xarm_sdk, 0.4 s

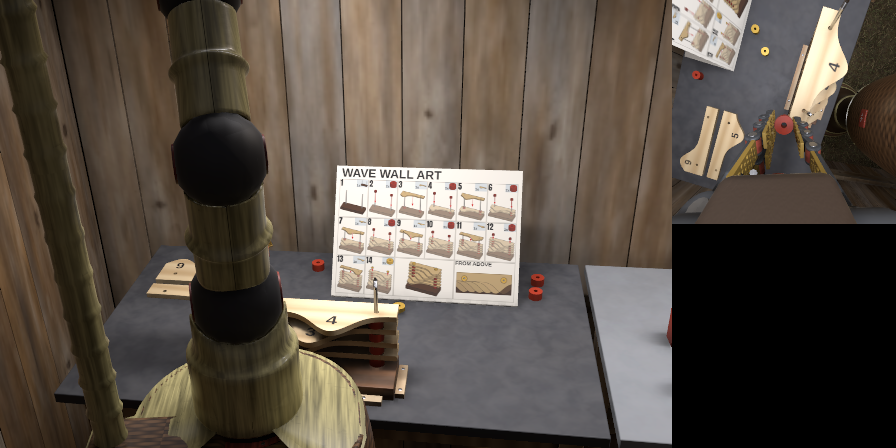R 462 13 263, 5 -21 -98, -99 -15 -2, 28. Camera -888 -145 1015, 88 1 -47, -2 -100 -4
arm.set_servo_cartesian([461.6, 12.5, 262.5, -179.1, -12.5, -81.3])
arm.set_gripper_position(178)

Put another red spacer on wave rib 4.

arm.set_servo_cartesian([416.8, -5.7, 264.1, -180.0, -12.7, -86.1])
arm.set_gripper_position(105)
